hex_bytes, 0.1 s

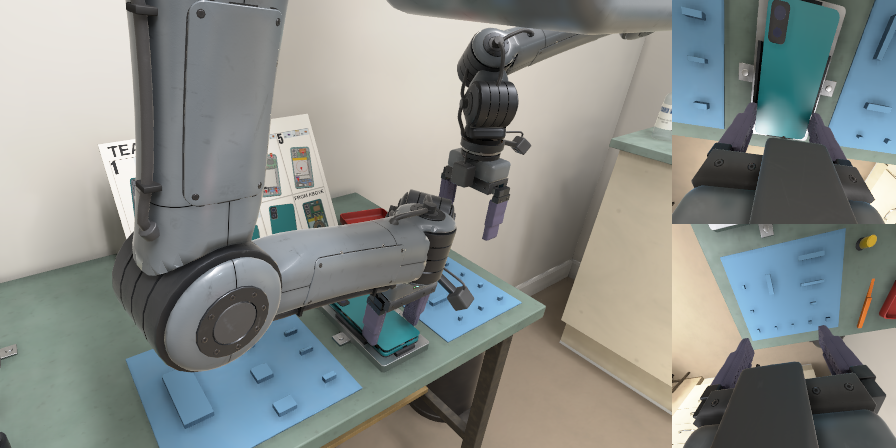R 251 373 731, 0 100 1, -57 -1 82, 94. L 107 483 569, -10 99 14, 82 0 57, 75. Base. Camera 521, 2 47 88, 100 -4 0

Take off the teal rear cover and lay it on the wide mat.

80080080080080080000080F80A79A80080080049B800800800
